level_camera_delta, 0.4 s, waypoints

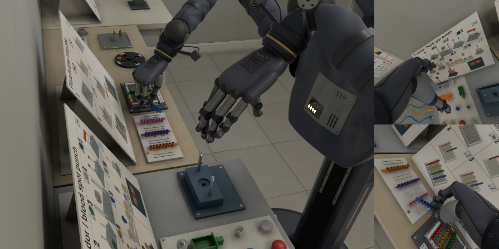R -63 686 979, -4 100 -4, -71 -6 -70, 4, tips 15 37 124, 23 56 125, 6 56 125, -10 42 56, -22 41 52. L 109 408 544, 0 100 0, 87 0 49, 96, tips 15 12 123, 21 -106 124, 4 -106 125, -13 -107 122, -28 -104 102. Camera 742, 5 61 79, 100 -8 0

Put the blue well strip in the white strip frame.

R490500536500564499496t501513495i499494498m500494497r500500500l500501499 L500500501
